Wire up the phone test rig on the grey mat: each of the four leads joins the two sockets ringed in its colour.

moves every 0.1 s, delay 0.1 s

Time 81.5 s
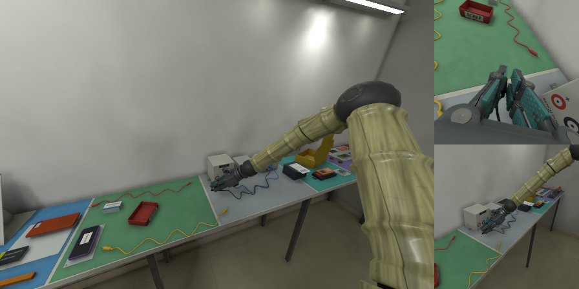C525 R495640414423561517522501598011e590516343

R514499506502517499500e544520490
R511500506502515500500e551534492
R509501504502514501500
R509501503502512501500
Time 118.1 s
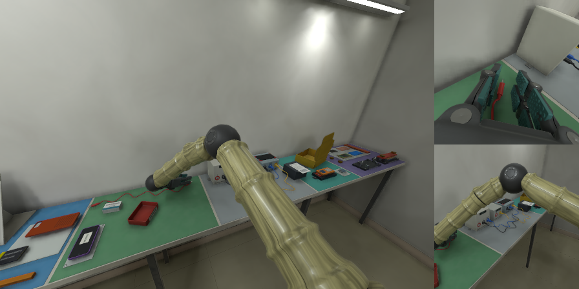C525 R448648441554545571580499440030e501547356

hold
R500499500
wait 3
R501499500
hold
hold
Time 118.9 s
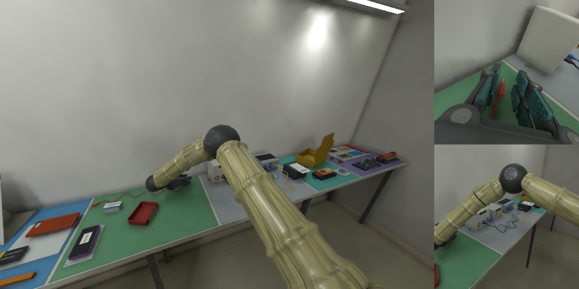C525 R448648441554545572580500440030e501547356

R500500500
hold
R500501501
R500502501
R500505501500501500493
R500508502
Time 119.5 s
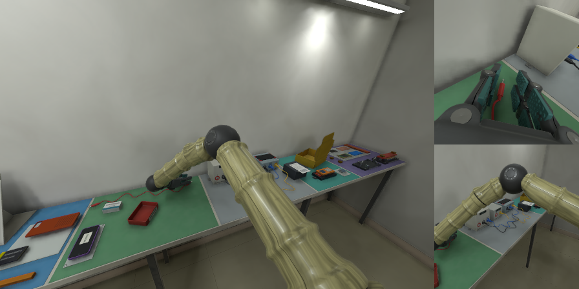C525 R448649441554545571580500440030e501548356

R500510502500500500492
R500511501500500500500
R499509500
R499506500
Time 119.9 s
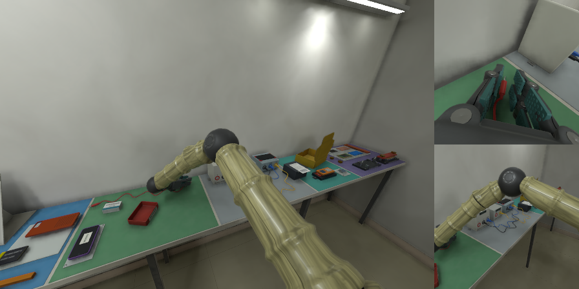C525 R448653442554545571579500439022e500551357

R500503500
hold
R500500500500500500478
hold
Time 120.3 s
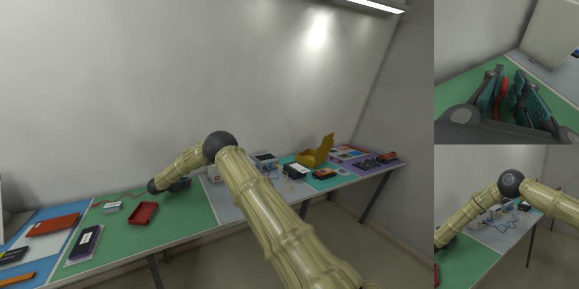C525 R448654442554545571579500439022e499553357

hold
hold
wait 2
R500496500
R500491499
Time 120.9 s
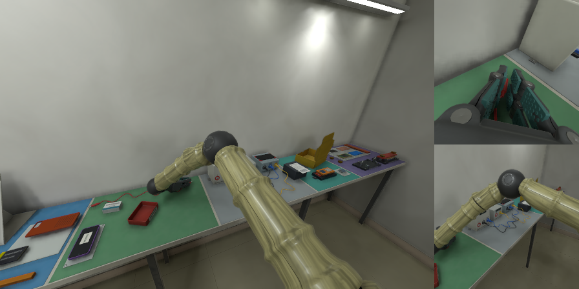C525 R448654442554545571579500439011e499553357

R504483496499499500500
R509478491499498501500
R519477482497495502500e525461496
R529479474495493502500
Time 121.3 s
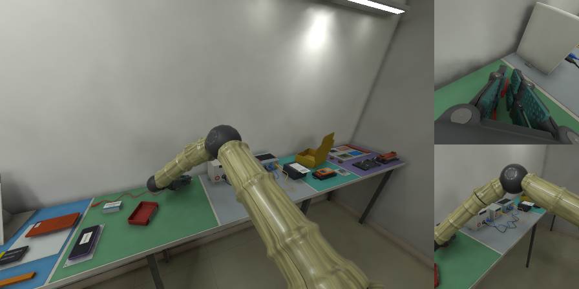C525 R450648440553546572580500441011e503546357

R537480466494491502500
R541482462494490503500
R544484462493488503500
R547485464493488503500
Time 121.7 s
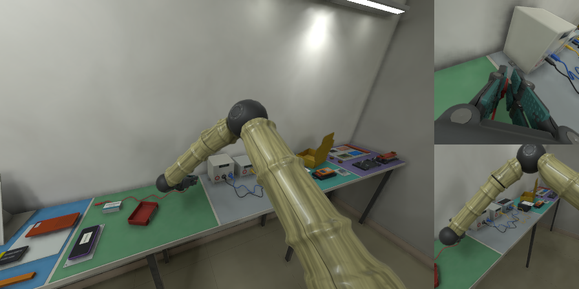C525 R464640427541552575588499452011e522526354

R553489471495487502500
R557493480497486502500
R560497491498484501500
R561500501500484501500
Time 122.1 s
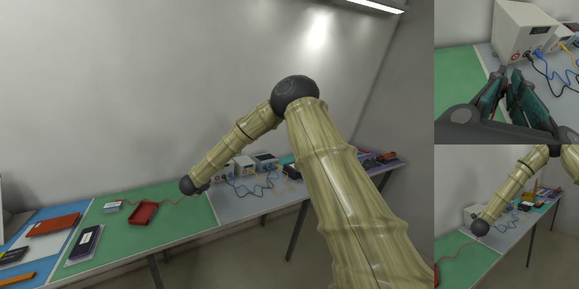C525 R486635414523559578596500471011e551512348

R560503510502484501500e576501487
R559505516503485500500
R557507521504485500500
R556509524505485500500
